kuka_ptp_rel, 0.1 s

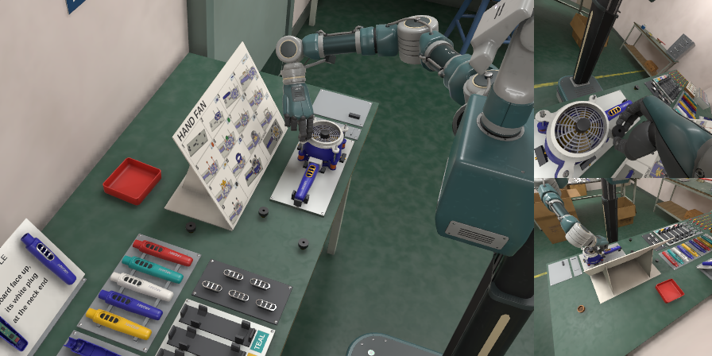R joints 67 58 -82 70 119 -91 -111, 473 -313 859, -7 1 -100, -50 87 4, 17, tips 15 30 124, 23 63 126, 6 60 124, -10 43 56, -22 42 51. Torso joints 709. Base. Camera 184 906 1963, 21 -66 -72, -94 -35 5

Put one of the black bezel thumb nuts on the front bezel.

PTP_REL {A1 -0.03, A2 -0.06, A3 0.04, A4 -0.10, A5 -0.02, A6 -0.04, A7 -0.03}
GRIP(17.5)
SET_thumb({thumb_x -1.1, thumb_y -13.9, thumb_z 2.8})
SET_index({index_x 1.5, index_y 10.0, index_z 2.9})
SET_middle({middle_x 0.1, middle_y 5.1, middle_z 1.5})
